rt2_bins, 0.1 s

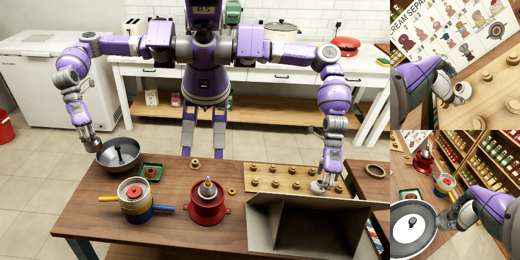R 444 -406 233, 0 0 -100, 81 58 0, 31, tips 15 23 124, 22 69 125, 4 69 125, -13 64 122. L 435 502 75, 1 0 -100, -100 5 -1, 64, tips 14 -7 125, 24 -86 126, 7 -86 125, -10 -40 66. Base. Camera 1124 70 827, -78 -8 -62, -10 99 0

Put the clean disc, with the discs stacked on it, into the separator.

0 128 128 128 128 128 128 212 128 128 128 128 128 128 128 128 128 128 128 128 128 128 128 128 128 128 86 128 128 128 128 128 128 128 128 128 128 128 128 128 128 128
